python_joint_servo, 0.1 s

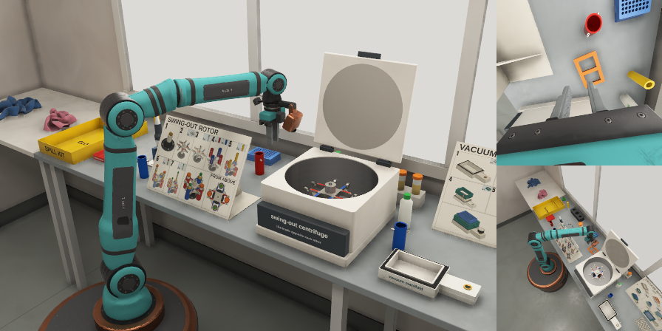R joints 15 3 90 0 87 63, 669 -164 1017, 0 0 -100, 98 21 0, 30. Base. Camera -587 -1414 1773, 60 67 -44, 73 -68 -3
arm.servo_j([0.262, 0.054, 1.576, -0.004, 1.511, 1.100])
arm.gripper.move(0.030)
base.move(0.000, 0.000, 0.000)

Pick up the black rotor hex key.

arm.servo_j([0.135, 0.065, 1.602, -0.004, 1.475, 1.053])
